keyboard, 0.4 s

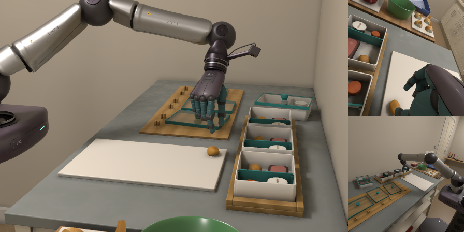R 109 375 1139, 14 99 -1, -52 7 -85, 23, tips 15 21 125, 15 73 126, 7 44 74, -10 40 66, -21 39 59. Base. Camera 1322, 0 30 96, 100 0 0

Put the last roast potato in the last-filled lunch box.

> a5 f22 w7 i1 e8 j1 x1
